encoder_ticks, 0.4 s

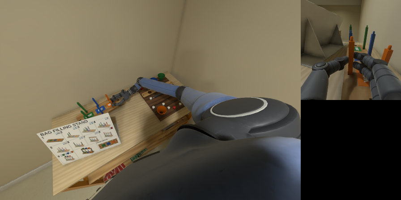R joints 40 32 -53 70 -59 40 105, 771 -24 86, -9 98 -15, 100 9 -2, 8, tips 0 -16 176, 15 14 178, -15 15 178. Torso joints 920. Base. Head -31 53. Camera 121 -45 867, 51 -31 -80, -52 -85 0
2500,2413,1439,2840,1380,2506,3243,8,0,-16,176,15,14,178,-15,15,178,920,0,0,2048,1690,2650

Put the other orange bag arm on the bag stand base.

2500,2409,1432,2825,1379,2512,3231,0,0,-1,169,15,2,173,-15,2,173,920,0,0,2048,1690,2650
